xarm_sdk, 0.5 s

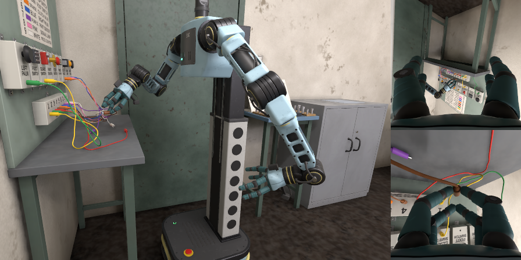R 461 -39 956, 69 28 -67, -37 93 0, 10, tips 18 -11 131, 19 15 131, -19 6 129, -19 -7 129. L 3 365 724, 64 -67 -39, 68 72 -12, 112, tips 19 66 131, 19 -66 131, -19 -66 131, -19 66 131. Base. Camera 467 991 1101, -36 -90 -24, -93 37 2
right.set_servo_cartesian([461.4, -39.4, 956.4, 180.0, 48.2, -158.2])
right.set_gripper_position(73)
right.move_thumb(18.5, -11.0, 131.1)
right.move_index(18.6, 14.8, 130.9)
right.move_middle(-18.6, 5.9, 129.1)
right.move_ring(-18.6, -6.7, 129.3)
left.set_servo_cartesian([2.8, 365.5, 723.9, -162.3, 65.9, 153.1])
left.set_gripper_position(850)
left.move_thumb(18.6, 66.0, 131.1)
left.move_index(18.6, -66.1, 131.0)
left.move_middle(-18.6, -66.1, 131.0)
left.move_ring(-18.6, 66.1, 131.1)
base.move(0.0, 0.0, 0.0)

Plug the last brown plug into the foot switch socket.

right.set_servo_cartesian([487.7, 37.2, 1036.0, 179.8, 49.3, -159.9])
right.set_gripper_position(0)
right.move_thumb(18.5, -5.0, 128.1)
right.move_index(19.6, 5.8, 127.9)
right.move_middle(-18.6, 3.0, 128.1)
right.move_ring(-18.6, -3.7, 128.3)
left.set_servo_cartesian([2.7, 365.5, 723.8, -162.4, 65.9, 152.9])
left.move_thumb(18.6, 66.1, 131.0)
left.move_ring(-18.6, 66.1, 131.0)
base.move(0.2, 0.0, 0.0)
